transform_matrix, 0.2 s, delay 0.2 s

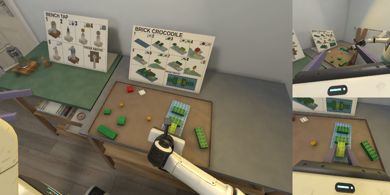R 537 -139 35, 71 2 -70, 4 -100 0, 41. L 288 335 265, 66 -75 -7, -71 -65 29, 128. Base. Camera 206 -178 692, 54 27 -80, 44 -90 -1
right matrix: 0.700 0.036 0.713 0.537 0.026 -0.999 0.024 -0.139 0.713 0.001 -0.701 0.035; gripper: 0.041
left matrix: 0.260 -0.709 0.656 0.288 0.137 -0.645 -0.751 0.335 0.956 0.285 -0.070 0.265; gripper: 0.128
base: 0.000 0.000 0.000

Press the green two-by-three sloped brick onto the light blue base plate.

right matrix: 0.681 0.089 0.727 0.526 0.060 -0.996 0.066 -0.087 0.730 -0.001 -0.684 0.082; gripper: 0.045
left matrix: 0.260 -0.708 0.656 0.288 0.138 -0.645 -0.751 0.335 0.956 0.285 -0.070 0.264
